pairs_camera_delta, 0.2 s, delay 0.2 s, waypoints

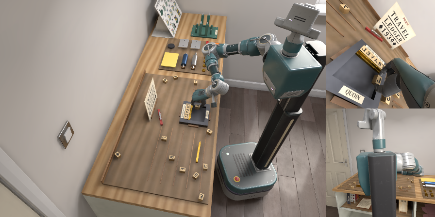R 208 -18 1507, 6 51 86, -98 -15 15, 14, tips 15 26 125, 15 68 126, 7 44 66, -10 42 59, -22 41 54. Base. Camera 2030, -2 -66 -75

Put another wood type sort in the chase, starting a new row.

position x=+0 y=+0 z=-1 grip=+6 thumb thumb_x=+0 thumb_y=-4 thumb_z=+0 index index_x=+0 index_y=+2 index_z=+0 middle middle_x=+0 middle_y=+0 middle_z=+1 ring ring_x=+0 ring_y=-1 ring_z=+1 little little_x=+0 little_y=-1 little_z=+0 | base forward=+0 left=+0 turn_left=+0.0
